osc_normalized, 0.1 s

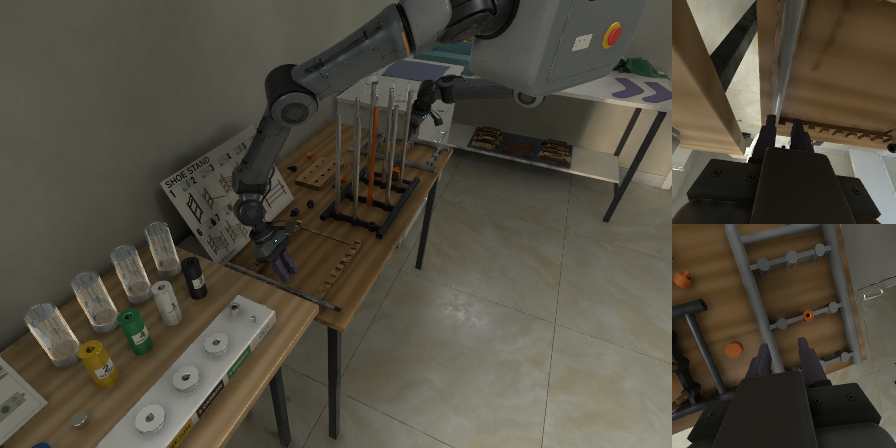R 597 -217 138, 36 -5 -93, 38 -90 19, 40. L 215 533 67, -42 -26 -87, 50 -86 2, 24. Base. Camera -514 846 862, 66 -42 -62, -54 -84 0

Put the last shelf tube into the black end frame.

[0.000, 0.000, 0.000, 0.000, 0.000, 0.000, 0.15, -0.001, 0.004, -0.002, 0.006, 0.005, 0.006, 0.50, 0.000, 0.000, 0.000]
